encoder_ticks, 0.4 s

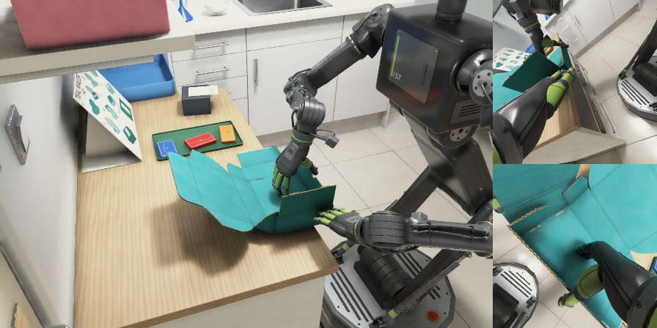R joints 45 19 -66 108 35 -99 57, 385 -18 837, -33 -10 -94, 91 22 -34, 96, tips 15 -11 123, 21 106 124, 4 106 125, -13 107 122, -28 104 102. L joints 14 51 -20 102 93 -78 -69, 372 239 831, 0 -12 -99, -2 99 -12, 28, tips 55 -104 74, 27 -144 97, 5 -149 106, -18 -145 97, -40 -123 85. Torso joints 436. Base. Camera 802 831 1589, -24 -78 -59, -95 31 -3
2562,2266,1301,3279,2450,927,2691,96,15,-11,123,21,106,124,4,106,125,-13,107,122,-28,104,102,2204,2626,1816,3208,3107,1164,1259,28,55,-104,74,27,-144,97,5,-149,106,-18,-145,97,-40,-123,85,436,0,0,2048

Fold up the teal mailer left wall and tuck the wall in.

2557,2263,1301,3256,2474,925,2681,87,15,-8,124,21,107,123,5,101,127,-13,107,122,-28,104,102,2196,2642,1831,3210,3086,1190,1313,30,56,-104,74,27,-144,96,3,-156,98,-18,-145,98,-40,-123,85,436,0,0,2048
